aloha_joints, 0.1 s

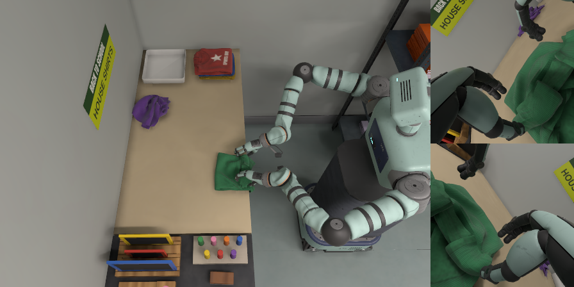R joints 97 45 -99 97 40 -66 115, 641 -71 863, 38 -2 -92, 91 20 37, 50, tips 12 8 104, 18 70 105, 3 70 105. L joints 92 47 -92 97 36 -58 101, 643 67 868, 38 -2 -92, -87 32 -37, 50, tips 13 -8 105, 18 -71 105, 3 -71 105. Torso joints 188. Base. Camera 755 631 2129, 1 -52 -86, -100 0 -1
[1.598, 0.827, -1.597, 1.693, 0.629, -1.016, 1.763, 0.62, 0.013, -0.008, 0.105, 0.018, -0.071, 0.105, 0.003, -0.071, 0.105, 1.696, 0.778, -1.734, 1.693, 0.690, -1.155, 2.003, 0.62, 0.012, 0.008, 0.104, 0.018, 0.070, 0.105, 0.003, 0.070, 0.105, 0.188, 0.000, 0.000, 0.000]

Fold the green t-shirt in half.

[1.681, 0.813, -1.643, 1.617, 0.886, -0.930, 1.600, 0.63, 0.013, -0.008, 0.105, 0.018, -0.071, 0.105, 0.004, -0.071, 0.105, 1.752, 0.777, -1.749, 1.627, 0.901, -1.033, 1.838, 0.62, 0.013, 0.008, 0.104, 0.018, 0.071, 0.105, 0.003, 0.070, 0.105, 0.188, 0.000, 0.000, 0.000]
